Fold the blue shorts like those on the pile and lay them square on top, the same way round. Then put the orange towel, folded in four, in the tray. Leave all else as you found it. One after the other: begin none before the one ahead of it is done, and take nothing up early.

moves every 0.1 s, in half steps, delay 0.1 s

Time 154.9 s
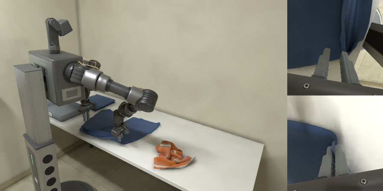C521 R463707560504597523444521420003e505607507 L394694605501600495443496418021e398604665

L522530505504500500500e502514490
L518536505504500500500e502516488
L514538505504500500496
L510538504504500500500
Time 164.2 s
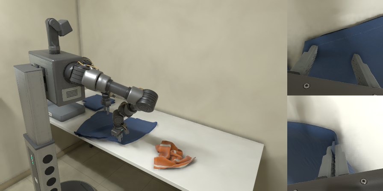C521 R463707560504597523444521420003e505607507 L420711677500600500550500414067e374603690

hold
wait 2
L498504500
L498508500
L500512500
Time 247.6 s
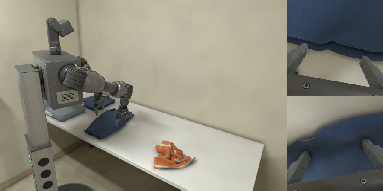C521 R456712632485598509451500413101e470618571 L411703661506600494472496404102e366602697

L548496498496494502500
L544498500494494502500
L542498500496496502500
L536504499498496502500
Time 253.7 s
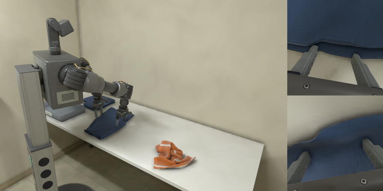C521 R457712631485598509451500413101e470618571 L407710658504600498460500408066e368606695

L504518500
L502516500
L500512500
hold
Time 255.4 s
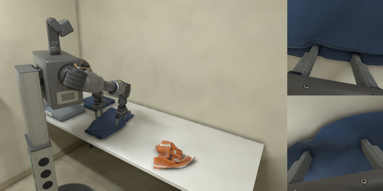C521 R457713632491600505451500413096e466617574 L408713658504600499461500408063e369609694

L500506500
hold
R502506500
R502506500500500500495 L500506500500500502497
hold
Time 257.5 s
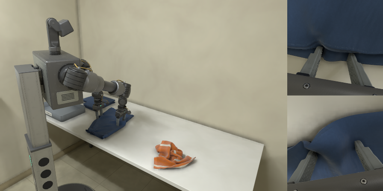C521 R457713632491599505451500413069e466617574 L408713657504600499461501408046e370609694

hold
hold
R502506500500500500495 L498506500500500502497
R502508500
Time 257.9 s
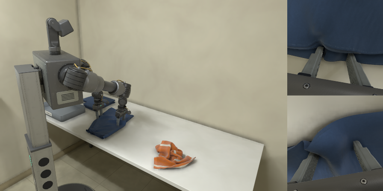C521 R457713632491599505451500413064e466617574 L408713657504600499461501408043e369609694

hold
hold
R502506500500500500495 L498506500500500502496
hold
R502508498 L500508502
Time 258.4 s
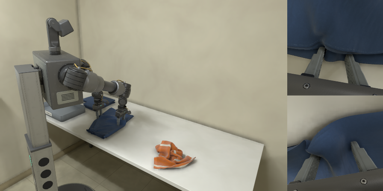C521 R457713632491599505451500413059e466617574 L408713657504600499461501408039e369609694

hold
R502508498498500500494 L498506500498500500497
R502508500
hold
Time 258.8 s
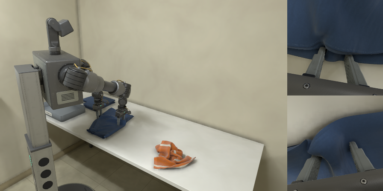C521 R457713632491599505451500413054e466617574 L408713657504600499461501408037e369609694

hold
R502506500500500500496 L498506502500500502497
L498506502500500502497
hold
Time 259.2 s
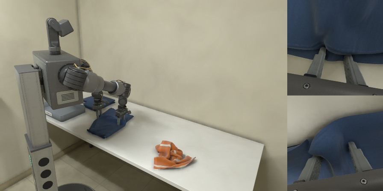C521 R457713632491599505451500413050e466617574 L408713657504600499461501408034e369609694

R500508498
R500508498500500500495 L498508500500500502496
hold
L498506500
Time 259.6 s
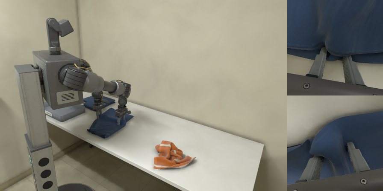C521 R457713632491599505451500413046e466617574 L408713657504600499461501408031e369609694

R502506500
R502508500500500500494 L498506502498502502497
hold
L500506500500500502500
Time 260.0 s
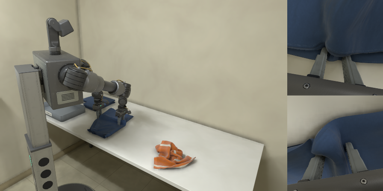C521 R457713632491599505451500413040e466617574 L408713658504600499461500408028e369609694

R502506498
R502506498500500500495 L498508500500500500496
R502508498
L498506500
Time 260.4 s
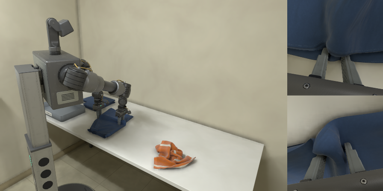C521 R457713632491599505451500413036e466617574 L408713657504600499461501408025e369609694

hold
R502508500498502500495 L498506502500500502497
hold
R500508500500500500500
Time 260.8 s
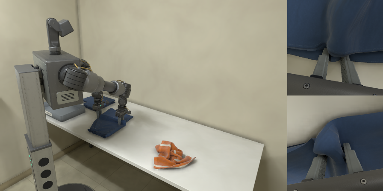C521 R457713632491600505450500413032e466617574 L408713657504600499461501408022e369609694

hold
R502506498500500500494 L498508500500500502496
hold
R502508500
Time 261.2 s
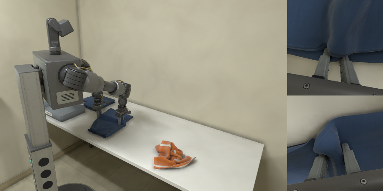C521 R457713632491600505451500413027e466617574 L408713657504600499461501408019e369609694

L498506502
R500508498500500500495 L498506502498500502496
hold
hold
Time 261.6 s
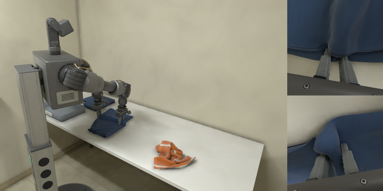C521 R457713632492600505451500413024e466617574 L408713657504600499461501408016e369609694

hold
R502506500500500500493 L498508500500500502497
hold
R502508498 L498506500
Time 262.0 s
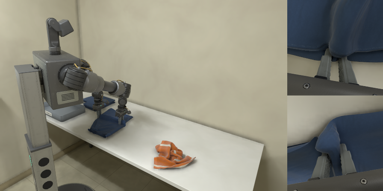C521 R457713632492600505451501413018e466617574 L408713658504600499461500408014e369609694

R500508498
R500508498498500500491 L498506500500500500493
R500508498498500500491 L498506500500500500493
R502508498500500500493
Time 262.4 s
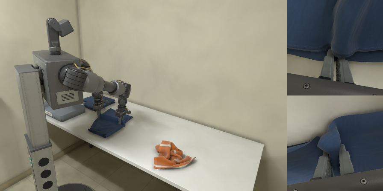C521 R457713632492600505451500413015e466617574 L408713657504600499461501408006e369609694

R502506498500500500493
R502506498500502500493 L498508500
R502508498
R502508500500500500494 L498506500
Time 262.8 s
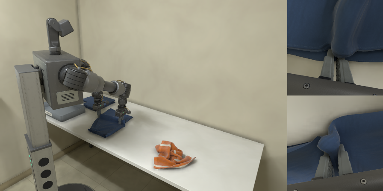C521 R457713632492600505450501413011e466617574 L408713657504600499461501408006e369609694

R502508500498500500494
R502508498498500500494
R502506498500500500495 L498508502
R502506498500500500495
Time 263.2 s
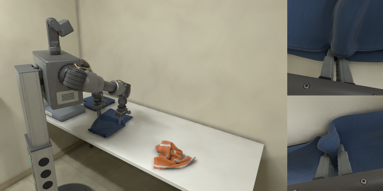C521 R456712632491600505451500413010e466617574 L408713657504600499461501408006e369609694

R502508500500500500495
L498506502
hold
hold
hold
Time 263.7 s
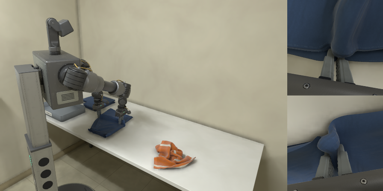C521 R456713632491599505451500413010e466617574 L408713657504600499461501408006e369609694

L498508500
hold
hold
L498506502
hold
hold
L498508500
hold
hold
L498506502
hold
hold
L498508500
hold
hold
L498506502
hold
hold
L498508500
hold
hold
L498506502
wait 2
L498508500
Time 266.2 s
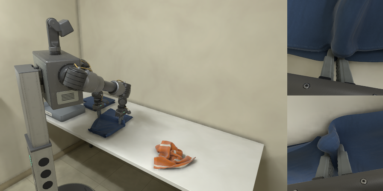C521 R456713632491599505451500413010e466617574 L408713657504600499461501408006e369609694

hold
hold
L498506502
hold
hold
L498508500
hold
hold
L498506502
hold
hold
L498508500
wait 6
R504506498
R504504498 L498506502
R502504500 L498504502
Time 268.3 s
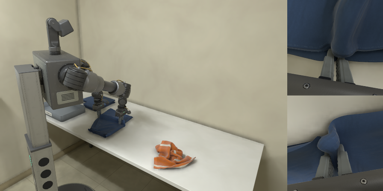C521 R456712632491599505451500413010e466617574 L408713657504600499461501408006e369609694

R502502500 L498502500
R502500500 L498500500
hold
hold
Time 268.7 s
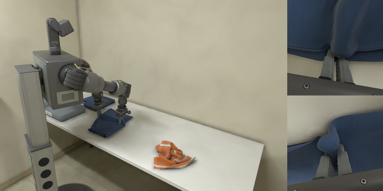C521 R457712632491599505451500413010e466617574 L408713657504600499461501408006e369609694

R502502498
hold
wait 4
R500498500 L500496500
R500496500 L500490500500502502500
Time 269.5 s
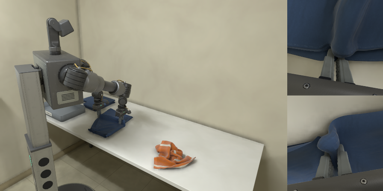C521 R457712632491599505451500413010e467617574 L408713657504600499461500408006e369609694

R500492500 L502482500
R500490500 L504478500498504500500
R500488500 L504476500
R500486500 L502476500
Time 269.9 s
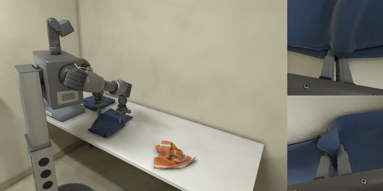C521 R457710632491600505451500413009e468616573 L408709657503600498459499409006e369606695

R498488500500500502500 L502480500500502500500
R500492500 L502484500
R500496500
hold
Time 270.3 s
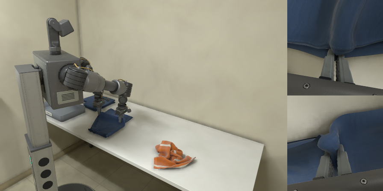C521 R457708632491599505451500413009e468615573 L409705658503600498458499409006e369604696

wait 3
L500498498
R500498500
hold
R500496500 L500498500
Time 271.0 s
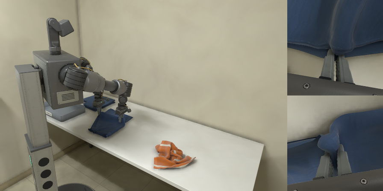C521 R457708632491599505451500413009e468615573 L409705657503600498458499409006e369604696

L500496500
R500496500 L500496500
hold
hold
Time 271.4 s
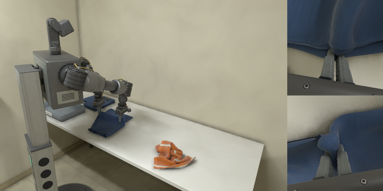C521 R457708632491599505451500413009e469615573 L409705657503600498458499409006e369604696

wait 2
R500504498 L500508500
R500506498 L498518500
R500508500 L498524498
R500508500 L498522498
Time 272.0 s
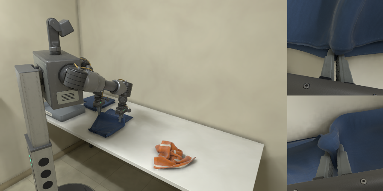C521 R457708632491599505451500413009e468615573 L408707657503600498458499409006e369606695

R498508500 L498522500
R498506500 L498520500
R500504500 L500514500
hold
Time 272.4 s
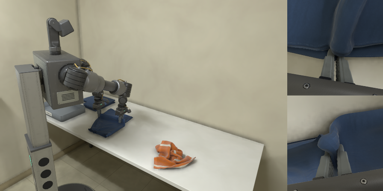C521 R456710632491599505451500413009e467616573 L408711657503600498458499409006e369609694

hold
hold
L500498500500500500504
hold
L498500500500500500519
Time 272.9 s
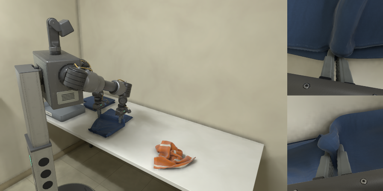C521 R456710632491599505451500413009e467616573 L408712657503600498458499409009e369609694

L498500500
L496492502500502500520
L494482504500504500500
L494474504500506500513
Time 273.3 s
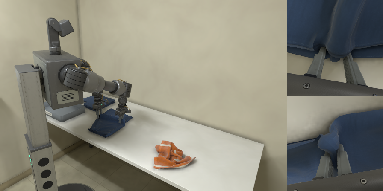C521 R457710632491599505451500413009e467616573 L408711658503600498458499409041e368608695

L496470502500506500500e498474510
L500472498500506500506e504476506
L506474494500506500500e508482502
L510480492500504500503e510486500
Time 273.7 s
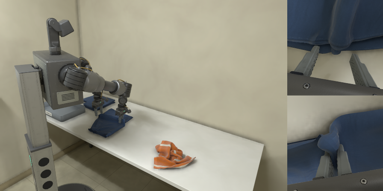C521 R456710632491599505451500413009e468616573 L407706658504600498454500411060e367604696

L510484494500502500500
L506492494500502500500
L502496496
hold
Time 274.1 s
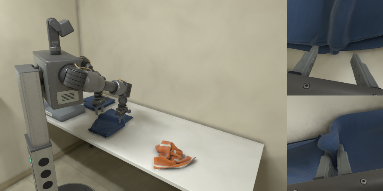C521 R457710632491599505451500413009e467616573 L409702657504600497452499412063e369602696

hold
L500500500
L502500500
L506500498
L510500494
